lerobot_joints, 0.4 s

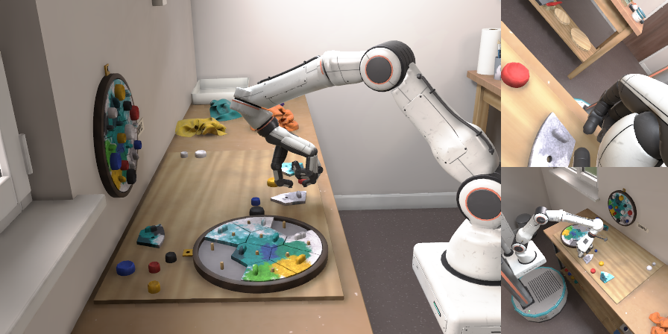R joints 34 38 76 -60 125 95, 457 -347 59, -2 17 -98, -99 -12 0, 11, tips 24 44 154, 25 90 157, 9 62 105, -14 57 94, -31 55 85. Torso joints 406. Base. Camera 529 1019 679, 4 -93 -37, -100 -3 -4
{"j1.pos": 33.7, "j2.pos": 37.5, "j3.pos": 76.4, "j4.pos": -60.3, "j5.pos": 124.7, "j6.pos": 94.7, "grip.pos": 8, "thumb_x.pos": 24.0, "thumb_y.pos": 43.7, "thumb_z.pos": 154.2, "index_x.pos": 24.8, "index_y.pos": 90.3, "index_z.pos": 156.6, "middle_x.pos": 8.9, "middle_y.pos": 61.5, "middle_z.pos": 104.7, "ring_x.pos": -14.1, "ring_y.pos": 57.1, "ring_z.pos": 94.0, "little_x.pos": -30.6, "little_y.pos": 55.1, "little_z.pos": 84.6, "t1.pos": 405.6, "forward.pos": 0.0, "left.pos": 0.0, "turn_left.pos": 0.0}

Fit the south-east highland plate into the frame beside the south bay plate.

{"j1.pos": 35.1, "j2.pos": 39.3, "j3.pos": 75.5, "j4.pos": -60.8, "j5.pos": 122.0, "j6.pos": 93.4, "grip.pos": 8, "thumb_x.pos": 24.1, "thumb_y.pos": 43.3, "thumb_z.pos": 154.2, "index_x.pos": 24.5, "index_y.pos": 89.3, "index_z.pos": 156.4, "middle_x.pos": 8.8, "middle_y.pos": 61.7, "middle_z.pos": 104.5, "ring_x.pos": -14.2, "ring_y.pos": 57.1, "ring_z.pos": 93.7, "little_x.pos": -30.1, "little_y.pos": 55.2, "little_z.pos": 84.3, "t1.pos": 405.6, "forward.pos": 0.0, "left.pos": -0.1, "turn_left.pos": 0.0}
